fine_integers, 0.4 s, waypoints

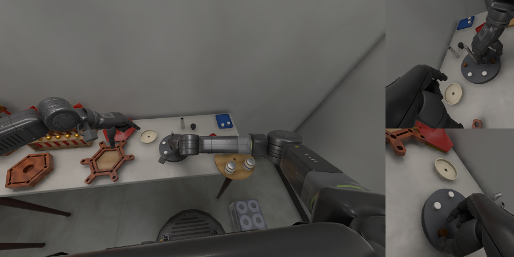R 416 43 47, 0 0 -100, 87 50 0, 18, tips 15 23 124, 15 70 126, 6 44 74, -10 40 66, -22 39 60. L 423 227 203, 0 0 -100, -69 72 0, 72, tips 15 12 123, 15 -106 124, 6 -44 75, -10 -40 66, -22 -39 60. Base. Head -6 50. Camera 73 -6 653, 63 -7 -78, -10 -99 0
41616,4337,4736,-15767,-27147,8,1843,1485,2336,12446,1529,7002,12581,612,4356,7444,-997,3999,6618,-2154,3920,5978,42310,22748,20292,11689,-29157,18,7223,1533,1242,12294,1505,-10572,12366,648,-4391,7453,-1008,-4008,6609,-2156,-3874,5993,0,0,0,-1002,8764

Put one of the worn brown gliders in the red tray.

41566,4135,4731,-15766,-27141,7,1844,1473,2360,12444,1501,6978,12574,607,4368,7448,-999,4001,6617,-2107,3922,5937,42272,22565,20270,11694,-29154,19,7224,1513,1195,12334,1529,-10496,12386,649,-4392,7463,-1011,-4014,6614,-2132,-3868,5996,2,-3,-2,-993,8745
